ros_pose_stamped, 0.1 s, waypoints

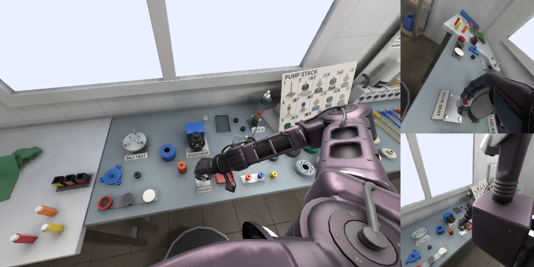R 332 -107 50, 1 0 -100, 51 86 1, 14, tips 13 25 105, 20 51 105, 6 51 106, -8 34 53, -17 33 47. Base. Head -18 52. Camera 122 -26 619, 59 -19 -79, -31 -95 0
pose: {position: {x: 0.3321, y: -0.1074, z: 0.0499}, orientation: {x: 0.264, y: 0.964, z: 0.003, w: 0.003}}
gripper: {position: 0.0136}
thumb: {thumb_x: 0.0127, thumb_y: 0.0250, thumb_z: 0.1047}
index: {index_x: 0.0204, index_y: 0.0511, index_z: 0.1051}
middle: {middle_x: 0.0060, middle_y: 0.0512, middle_z: 0.1064}
ring: {ring_x: -0.0082, ring_y: 0.0337, ring_z: 0.0526}
little: {little_x: -0.0173, little_y: 0.0329, little_z: 0.0473}
base: {forward: 0.0000, left: 0.0000, turn_left: 0.000}
head: {pan: -0.313, tilt: 0.907}

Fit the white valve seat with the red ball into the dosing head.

pose: {position: {x: 0.3359, y: -0.1075, z: 0.0977}, orientation: {x: 0.265, y: 0.964, z: -0.002, w: 0.000}}
gripper: {position: 0.0002}
thumb: {thumb_x: 0.0133, thumb_y: 0.0361, thumb_z: 0.1018}
index: {index_x: 0.0190, index_y: 0.0478, index_z: 0.1047}
middle: {middle_x: 0.0055, middle_y: 0.0446, middle_z: 0.1039}
ring: {ring_x: -0.0082, ring_y: 0.0338, ring_z: 0.0514}
little: {little_x: -0.0169, little_y: 0.0336, little_z: 0.0463}
base: {forward: -0.0004, left: -0.0003, turn_left: 0.000}
head: {pan: -0.300, tilt: 0.896}
